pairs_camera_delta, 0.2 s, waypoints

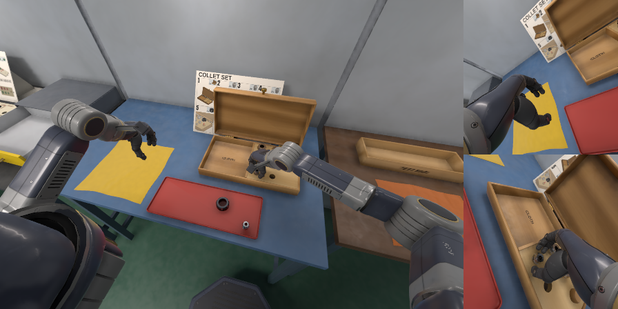R 103 68 729, 0 66 75, -39 -70 60, 37, tips 15 20 124, 24 73 125, 7 73 125, -10 40 62, -22 40 56. L -280 -17 589, 0 66 75, -9 75 -66, 47, tips 15 -16 124, 24 -78 126, 7 -78 125, -10 -40 66, -21 -39 59. Base. Head 14 49. Camera 647, 0 -66 -75

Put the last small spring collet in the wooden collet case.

R: position x=-1 y=-5 z=-7 grip=+1 thumb thumb_x=+0 thumb_y=-1 thumb_z=+0 index index_x=+0 index_y=+1 index_z=+0 middle middle_x=+0 middle_y=+0 middle_z=+0 ring ring_x=+0 ring_y=+0 ring_z=+4 little little_x=+1 little_y=+0 little_z=+3 | L: position x=+0 y=+0 z=+0 grip=+1 thumb thumb_x=+0 thumb_y=+1 thumb_z=+0 middle middle_x=+0 middle_y=+0 middle_z=+0 ring ring_x=+0 ring_y=+0 ring_z=+0 little little_x=+0 little_y=+0 little_z=-1 | base forward=+0 left=+0 turn_left=+0.0
